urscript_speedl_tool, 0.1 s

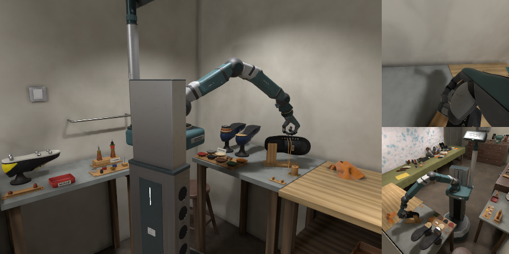R 578 330 1412, -23 95 22, 97 24 -6, 0, tips 18 39 106, 19 51 108, 7 44 63. Base. Camera 495, 0 19 98, 100 0 0

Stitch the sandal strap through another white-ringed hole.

speedl(in_tool([0.036, 0.001, -0.017, -0.37, 0.22, -0.13]), a=5)
rq_move(255)
set_thumb([0.000, 0.000, 0.000])
set_index([0.000, 0.000, 0.000])
set_middle([0.000, 0.000, 0.000])
set_base([0.000, 0.000, 0.00])
